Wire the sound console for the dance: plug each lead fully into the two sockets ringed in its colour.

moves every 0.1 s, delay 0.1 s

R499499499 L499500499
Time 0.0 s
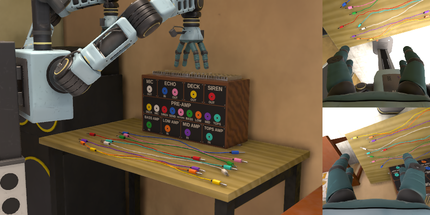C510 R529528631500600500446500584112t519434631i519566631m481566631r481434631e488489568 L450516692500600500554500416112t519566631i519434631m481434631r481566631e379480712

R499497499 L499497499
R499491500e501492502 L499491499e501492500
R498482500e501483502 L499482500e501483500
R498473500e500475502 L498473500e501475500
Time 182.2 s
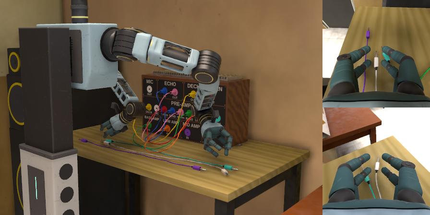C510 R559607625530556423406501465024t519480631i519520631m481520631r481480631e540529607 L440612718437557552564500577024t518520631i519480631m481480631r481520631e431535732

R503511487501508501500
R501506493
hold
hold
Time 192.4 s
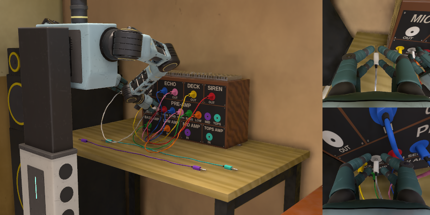C510 R492589761547538580568542440019t519482631i519517632m481518631r481482631e506525668 L452568772541555573586504448006t518511631i519489631m481488631r481512632e369497752

R493500491506504495500t500506500i500494500m500495500r500504501e493516499
R493500491505503496500e494514499
R494500493504502497500t500506500i500494500m500495500r500504500e496514497
R497499496502501498500t500506500i500494500m500495500r500506500e499512496 Lr500478489
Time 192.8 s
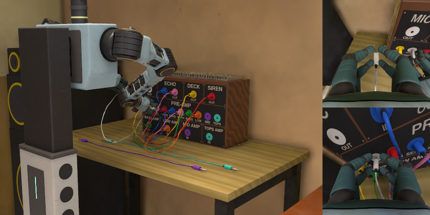C510 R491589759551531580568542440014t519485631i519515632m481516631r481483631e504530667 L452569772541555573586504448006t518511631i519489631m481488631r481512632e369497752

Rt500506500i500494500m500495500r500506500e500510496
Rt500506500i500494500m500495500 Lm500521490
R501500499t500505500m500495500r500506500
Ri500497499m500495500r500506499
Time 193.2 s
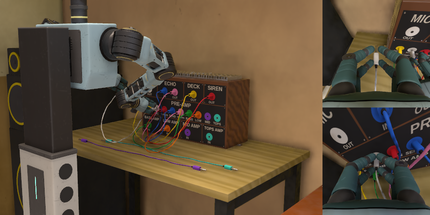C510 R490589758553528580568542440000t519493632i519507632m481510631r481490631e504533666 L452568772541555573586504448006t518511631i519489631m481488631r481512631e369497752

R502499500t500505497i500492496m500494497r500507497
Rt500515492i500476487m500479489r500522488
Rt500525484i500463473m500465475r500535475
R502499500t500530478i500457462m500458464r500542464 Lr500477489
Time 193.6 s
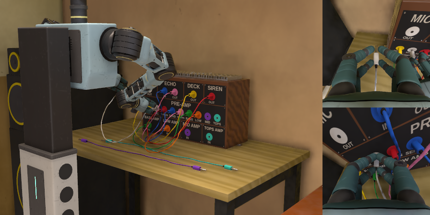C510 R490589758553528580568542440000t519495631i519507632m481509631r481491632e504533666 L452568772541554573586504448006t518511631i519489631m481488631r481512631e369497752

Rr500542464 Lr500477488
Lm500522489
Ri500457462
Rm500460466
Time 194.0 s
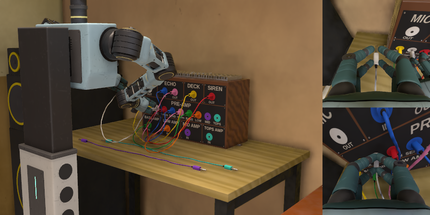C510 R490589758553528580568542440000t519497630i519505631m481507630r481493631e504533666 L452568772541554573586504448006t518511631i519489631m481488631r481512631e369497752

hold
R502500501
R503500502
R505500504
R508499506 Lr500477487
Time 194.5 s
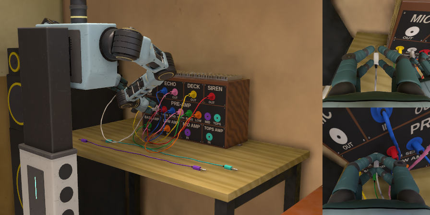C510 R490589758553528580568542440000t519497630i519505631m481507630r481494631e504533666 L452568772541554573586504448006t518511631i519489631m481488631r481512631e369497752

R510500508
R513500510 Lm500523489
R514500511
R514501512
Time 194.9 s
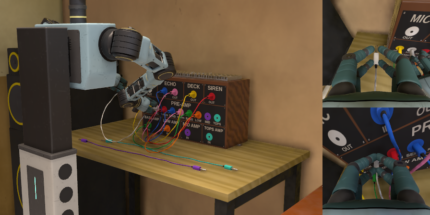C510 R492589760552529580568542440000t519497630i519505631m481507630r481494631e504533666 L452568772541554573586504448006t518511631i519489631m481488631r481512631e369497752

R512501510 Lm500523488r500477487
hold
Lm500524488
R512501509 Lr500476488
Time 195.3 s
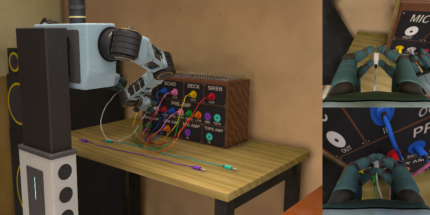C510 R492589760552529580568542440000t519497630i519505631m481507630r481494630e504533666 L451568771541554573586504448006t518511631i519489631m481488631r481512631e369497752

hold
hold
R509501507t500525482i500461467m500463470r500537470 Lm500524488
R507501504t500510493i500479485m500480487r500520487 Lm500524487
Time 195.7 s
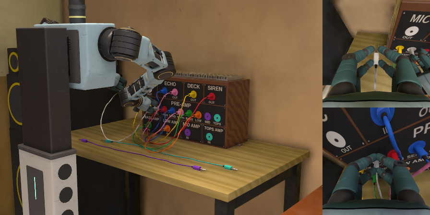C510 R492589760552530580568542440000t519497630i519505631m481507630r481494630e505532666 L451568771541554573586504448006t518511631i519489631m481488631r481512631e369497752

R504501501t500491500i500504498m500504499r500496499 Lm500525487
R501501498t500484501i500515500m500513501r500487501
R500501496m500515502r500485502
R498500495m500515502r500485502
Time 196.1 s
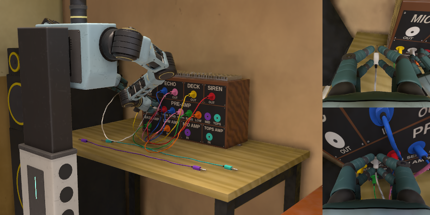C510 R493589761553529580568542440010t519486630i519512630m481513630r481487630e505533666 L452569772541555573586504448006t518511631i519489631m481488631r481512631e369497752

R495497493500500501500m500511501r500490501
R493495491498498502500r500498500
R489491486494497506500r500502500 Lm500525486
R484488480491496508500m500498500 Lr500475487
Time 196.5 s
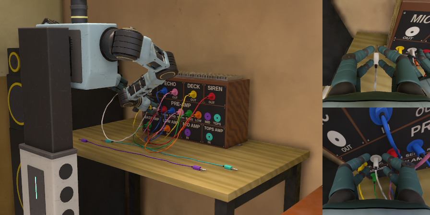C510 R491588759551530580568542440024t519480631i519520631m481525631r481477631e506532666 L452568772541554573586504448006t518511631i519489631m481488631r481512631e369497752

R475487469491497509500m500495500 L502499497e499503501
R466488460493500508500 L506498493500501500500m500525486e500505502
R460490452495503507500r500501500 L516496484499504500500m500526486e511505503
R458492448497505506500 L528493474498507499500
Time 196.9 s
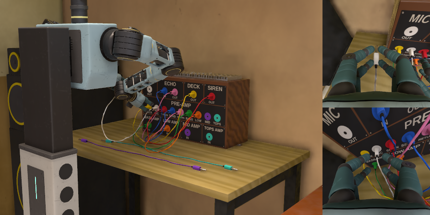C510 R482585748546543578565543438024t519480631i519520631m481521631r481479631e511528664 L454568771542555573585504448006t518511631i519489631m481488631r481512631e369498753

R469496448497508504500 L540491468497509499500
R484499450496511502500 L546491469497510499500
R500502458496513500500 L545492483497510499500
R509504468497512499500 L538495499498509499500
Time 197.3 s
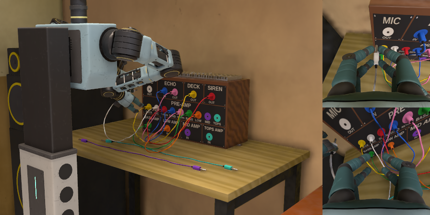C510 R473584731551548572557543430024t519480631i519520631m481520631r481480631e511530663 L467566762549556566580502440006t518511631i519489631m481488631r481512631e379497754

R510504480498509499500 L527497509498507499500
R506503489 L517498512r500474487
R502501495499503499500 L508498508
R501500497
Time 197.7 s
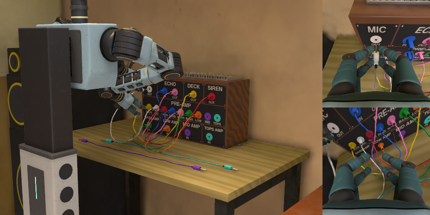C510 R476585725557549565551541424024t519480631i519520631m481520631r481480631e511532662 L476565764554558561575500434006t518511631i519489631m481488631r481512631e384495754

hold
Lm500527485
Lr500474486
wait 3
L501500500
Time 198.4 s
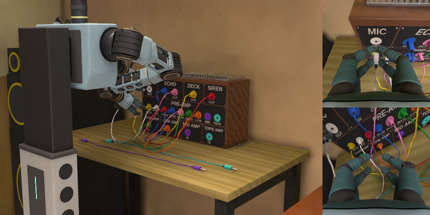C510 R476585725558549565550541424024t519480631i519520631m481520631r481480631e511533662 L476565765554557561575500434006t518511631i519489631m481488631r481512631e384495754

L503501503
L506501505
L508501507
L508500508501499499500
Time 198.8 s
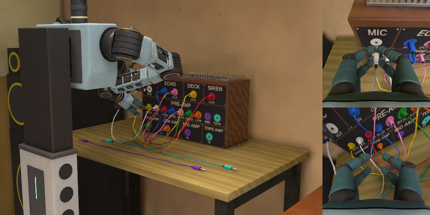C510 R476585725558549565550541424024t519480631i519520631m481520631r481480631e511533662 L477565766554557561575500434006t518511631i519489631m481488631r481512631e385496754

L508499508502500498500m500528485r500473486
L508497508505500496500r500473485
L508497507507500494500
L506498505507500494500m500528484
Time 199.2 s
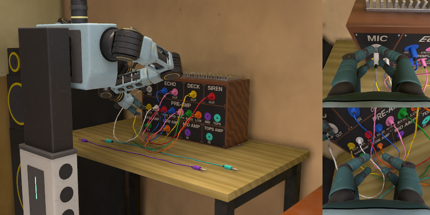C510 R476585725558549565550541424024t519480631i519520631m481520631r481480631e511533662 L480565770556554563575500434006t518511631i519489631m481488631r481512631e387496754

L505499504506500495500
hold
hold
hold
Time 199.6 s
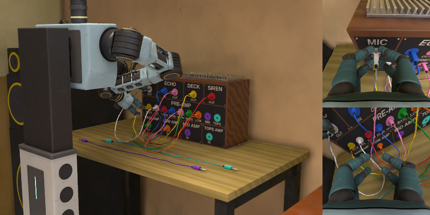C510 R476585724558549565550541424024t519480631i519520631m481520631r481480631e511533662 L481565771558548566575500434006t518511631i519489631m481488631r481512631e388499755

hold
L501499500t500494500i500506500m500509497r500491497
L501499499t500505500i500495500m500499499r500501499
L500500498501500499500t500508500i500493500m500497499r500503499
L500500497m500497498r500503498
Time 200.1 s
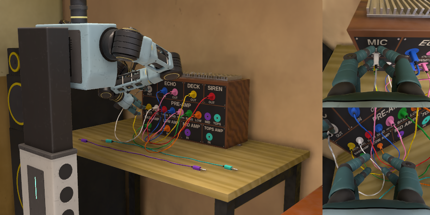C510 R476585725558549565550541424024t519480631i519520631m481520631r481480631e511533662 L482565771558547566575500434006t518511632i519489631m481487631r481513631e388499755

L499500496503500498500r500503499
L498500496505500496500m500498500r500503500
L497501495506500495500m500498501
L496501495506500494500
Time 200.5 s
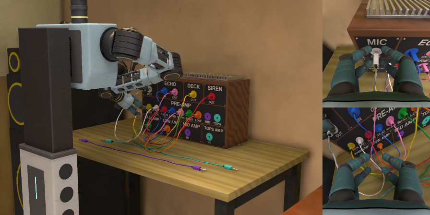C510 R476585725558549565550541424024t519480631i519520631m481520631r481480631e511533662 L481565771559544568575500434019t518518631i519483631m481484630r481516630e388500755

L495501494506500494500r500501501
L494501492506500495500t500494500i500506500m500504501r500497501
L495500492505500496500
L496500493504500497500t500494500i500506500m500505500r500495500
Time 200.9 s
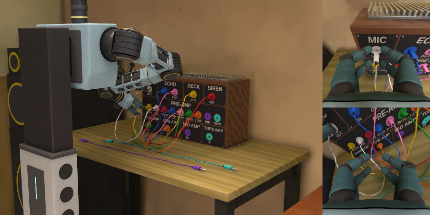C510 R476585725558549565550541424024t519480631i519520631m481520631r481480631e511533662 L480565769562535570575500434017t518517632i519484631m481483631r481517631e388503755

Lt500494500i500506500m500506500r500494500
Lt500494500i500506500m500506500r500494500
L500499499t500494500i500506500m500506500r500495500
Lt500495500i500505500m500506500r500495500
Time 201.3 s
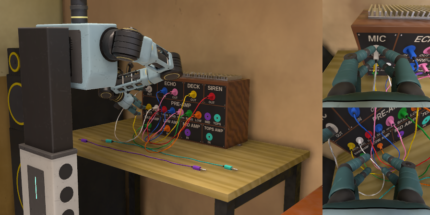C510 R476585725558549565550541424024t519480631i519520631m481520631r481480631e511533662 L479566768563531571575500434000t518508632i519492631m481490632r481510631e388504755

L501499500t500494499i500506499m500501499r500499499
L502499500t500495499m500503499r500498499
L502499501t500490495i500515493m500515493r500485494
L502499500t500480488i500530481m500530482r500471483
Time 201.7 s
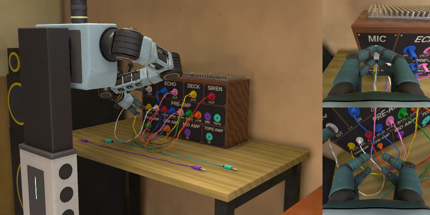C510 R476585724558549565550541424024t519480631i519520631m481520631r481480631e511533662 L479565768563531571575500434000t518505632i519493633m481491632r481510631e388504755

Lt500471479i500541465m500541467r500459468
Lt500470478i500543461m500543463r500457464
Lt500471478i500543461
hold
hold
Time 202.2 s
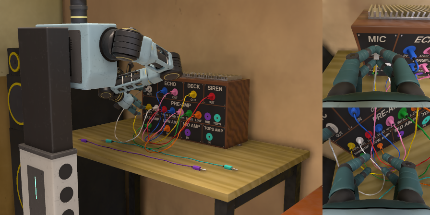C510 R476585724558549565550541424024t519480631i519520631m481520631r481480631e511533662 L479565768563532571575500434000t518503630i519494632m481493631r481507631e388504755

hold
L502500501t500472479
L504500503
L506500506
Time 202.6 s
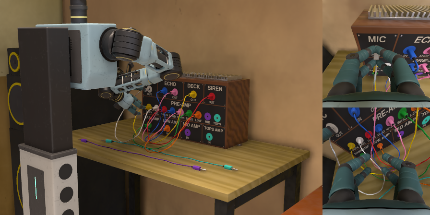C510 R476585724558549565550541424024t519480631i519520631m481520631r481480631e511533662 L479565768563532571575500434000t518503630i519494632m481494631r481507631e388504755

L508500508
L510500511
L511501513
L511501513
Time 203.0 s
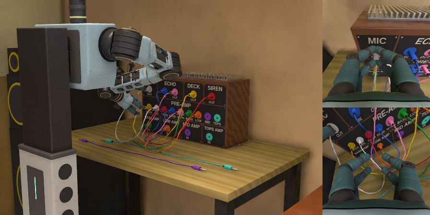C510 R476585724558549565550541424024t519480631i519520631m481520631r481480631e511533662 L480565770563532571575500434000t518503630i519494632m481494631r481507631e389504755

L510501511r500459465
L510501511501500499500
hold
hold
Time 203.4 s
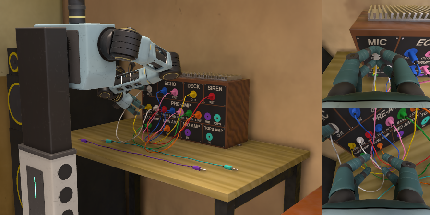C510 R475584724559549565550541424024t519480631i519520631m481520631r481480631e511533662 L481565770563533571575500434000t518503630i519494632m481494631r481507631e389504755

hold
R509503496499503500500 L507501509t500474481i500541464m500540467r500461468
R515505488498507500500 L505501506t500487490i500527480m500526482r500475483
R525508477496513500500 L502501503t500507499i500501496m500501497r500499497
R532510468495519499500 L500501499t500516500i500486499m500487500r500513500
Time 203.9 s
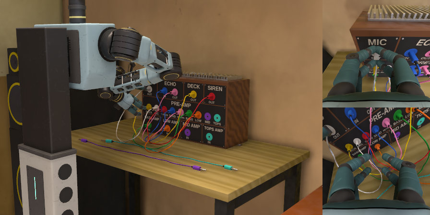C510 R477585722560549563548540422024t519480631i519520631m481520631r481480631e511533662 L481565770563533571575500434000t518503630i519494632m481494631r481507631e389504755

R537510461494522498500 L499501498t500515502m500485501r500514501
R537511456493524498500e510496494 L497500496m500485502r500514502
R537510454493524498500e510480501 L495497493499500501500t500504501i500494501m500493501r500507501
R537509453493524499500e508472505 L493494491497500503500m500499500r500501500
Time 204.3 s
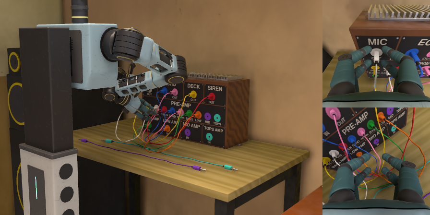C510 R491589709575552541526533409024t519480631i519520631m481520631r481480631e515535658 L481566770563532571575500434022t518520631i519482631m481479631r481521631e389504755

R539509454493525499500e512474500 L491491489494498506500
R540510455493525500500e514484493 L488489485491496508500
R541511455493526501500e517489488 L485490480491490507500
R540511455493525501500e517488487 L482493476493484505500r500499500
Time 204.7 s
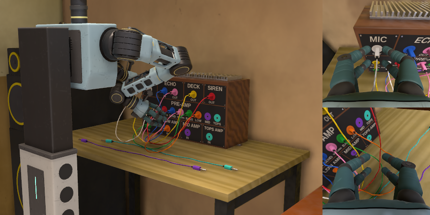C510 R502592695582554519504527404024t519480631i519520631m481520631r481480631e519527658 L478563767560539570576500435024t518520631i519480631m481479631r481521631e386501755

R540511455493525502500e517481488 L479496473496479503500
R540510456493525502500e518485484 L478498472497477502500
R541510456494525503500e521490477 L477500473498476502500
R540510456494525503500e523498470 L476503476498475501500
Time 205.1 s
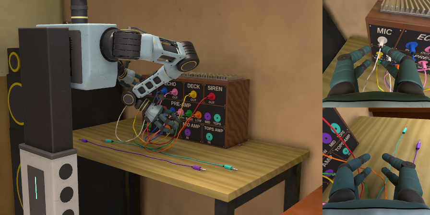C510 R516596680583556491477519405024t519480631i519520631m481520631r481480631e525522653 L471562759543547578588499452024t518520631i519480631m481479631r481520631e392500755

R538510458494523503500 L475508482499474501500
R533509462495521503500 L473514489499474501500
R524507473497515502500 L471519496499474501500
R514503484498509502500 L470522500499474500500e515514497
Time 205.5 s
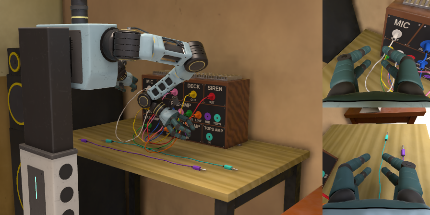C510 R530600664573557463449511415024t519480631i519520631m481520631r481480631e532522643 L461565753515549586599500483024t518520631i519480631m481479631r481520631e402505754

R506501493499504501500 L469523502498475500500e514506496
L469523503498475500500e513501496
L469523503498475500500e512499496
L470523503498475500500e511500496
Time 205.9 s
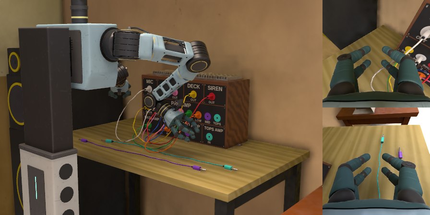C510 R533601661570558458444509418024t519480631i519520631m481520631r481480631e534522640 L450573754490551586599500512024t518520631i519480631m481479631r481520631e406508752

L470523503498475500500e510501496
R499500499 L469523503498475500500e503507499
L469522503499474499500
L469522503499475499500
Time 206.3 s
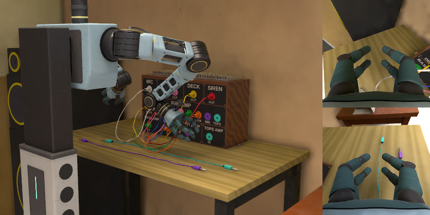C510 R533601661570558458444509418024t519480631i519520631m481520631r481480631e534522640 L439581755466552578592500540024t518520631i519480631m481479631r481520631e409509751

L469523503498475499500
L469523503498475499500
L469523503498475499500
L469523503499475499500
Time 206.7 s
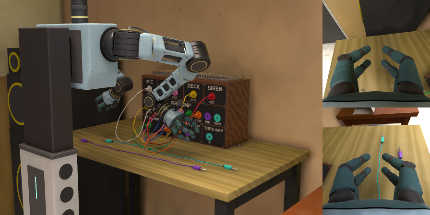C510 R533601661570558458444509418024t519480631i519520631m481520631r481480631e534522640 L429589756445554564576500565024t518520631i519480631m481479631r481520631e405515753

L469523503499476499500
L469523503499476499500
L469523503499476498500
L470522503499476498500
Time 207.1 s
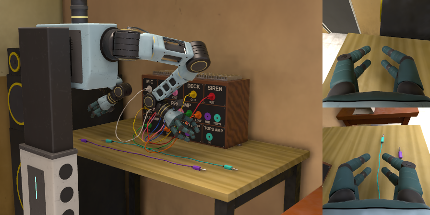C510 R533601661570558458444509418024t519480631i519520631m481520631r481480631e534522640 L418597757430556545554500584024t518520631i519480631m481479631r481520631e400520753

L474519502499479498500
L480514501499484499500
L488508500500490499500
hold
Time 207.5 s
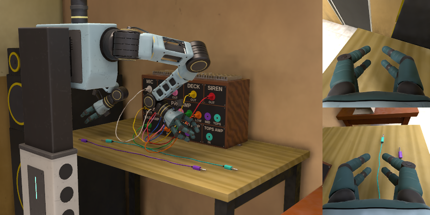C510 R533601661570557458444509418024t519480631i519520631m481520631r481480631e534522640 L409604757422557526532500595024t518520631i519480631m481479631r481520631e394524754

L498501499
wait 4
R499500500 L499499500
hold
hold
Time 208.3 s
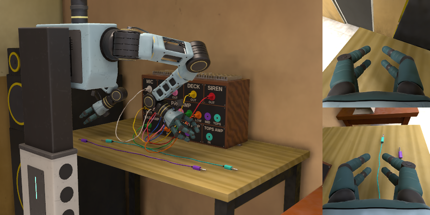C510 R533601661570557458444509418024t519480631i519520631m481520631r481480631e534522640 L408604757422557524530500595024t518520631i519480631m481479631r481520631e392525754

hold
B500499500
B500492500
B500479500
B500465500
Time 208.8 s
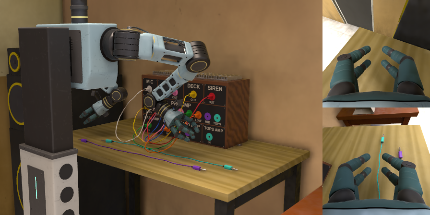C510 R533601661570557458444509418024t519480631i519520631m481520631r481480631e535522639 L408604758422558524530500595024t518520631i519480631m481479631r481520631e393525753

B500453501
B500445501
B500442501
B499444500
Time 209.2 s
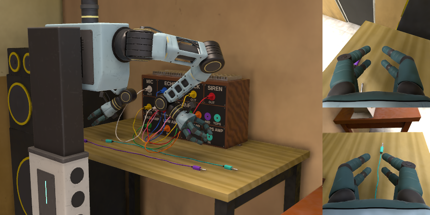C510 R547601648570558458444509418024t519480631i519520631m481520631r481480631e549522627 L423604745422557524530500595024t518520631i519480631m481479631r481520631e407525741

B499450500
B500460501
B500474501
B500488500
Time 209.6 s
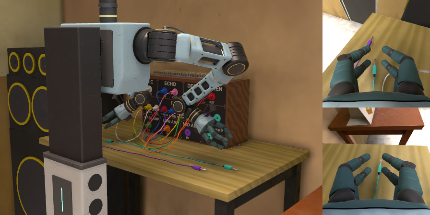C510 R564601634570558459444509418024t519480631i519520631m481520631r481480631e565522613 L439604730422557524530500595024t518520631i519480631m481479631r481520631e422525726

hold
hold
hold
hold
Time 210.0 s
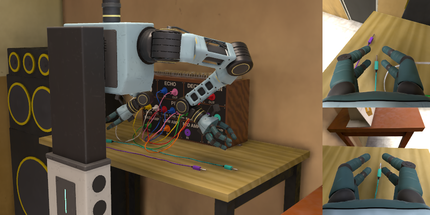C510 R565601633571557458444509418024t519480631i519520631m481520631r481480631e567522611 L440604729422558524530500595024t518520631i519480631m481479631r481520631e425525725

hold
hold
hold
L499500500
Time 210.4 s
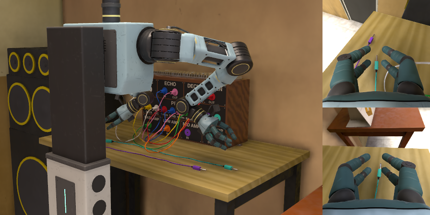C510 R565601632570558459444509418024t519480631i519520631m481520631r481480631e567522611 L441604728422557524530500595024t518520631i519480631m481479631r481520631e425525725

hold
hold
hold
R499508499498502501500 L500506499
